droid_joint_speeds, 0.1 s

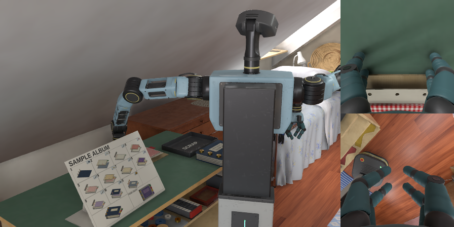R joints 101 44 -124 100 -87 62 -62, 469 -211 142, 0 0 -100, 42 -91 0, 20, tips 19 -18 131, 19 18 131, -19 18 131, -19 -18 131. L joints 72 93 -129 68 -66 42 30, 205 667 15, -7 3 -100, 44 90 0, 112, tips 19 66 131, 19 -66 131, -19 -66 131, -19 66 131. Torso joints 790. Base. Camera -1497 -49 850, 93 24 -29, 24 -97 -3

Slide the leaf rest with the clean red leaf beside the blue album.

[0.00, 0.01, 0.00, 0.01, 0.00, 0.00, 0.00, 0.82, 0.000, 0.000, 0.000, 0.000, 0.000, 0.000, 0.000, 0.000, 0.000, 0.000, 0.000, 0.000, 0.04, 0.25, 0.16, 0.18, -0.25, 0.13, 0.06, 0.00, 0.000, 0.000, 0.000, 0.000, 0.000, 0.000, 0.000, 0.000, 0.000, 0.000, 0.000, 0.000, 0.000, 0.000, 0.000, 0.00]
